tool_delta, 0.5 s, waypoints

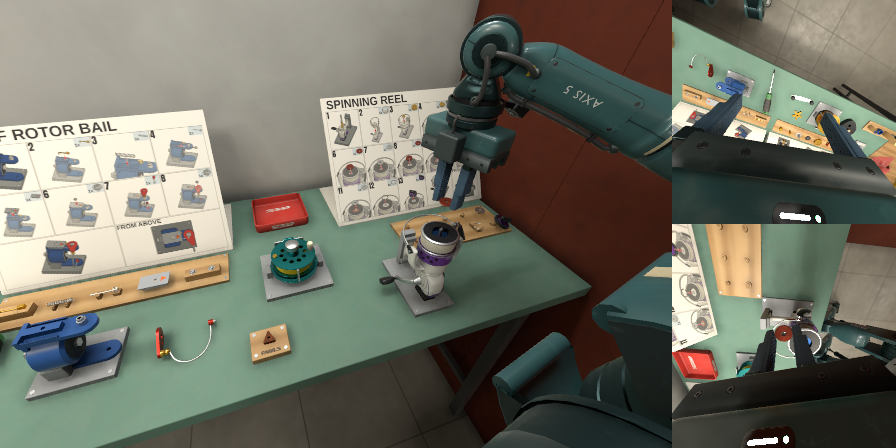R 182 253 392, 0 100 1, 58 1 -81, 23. L -489 91 43, 0 100 0, -88 0 -48, 110. Base. Head -29 38. Camera 445, 0 62 79, 100 0 0

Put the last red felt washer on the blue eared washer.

R449526504499500501491 L500500500
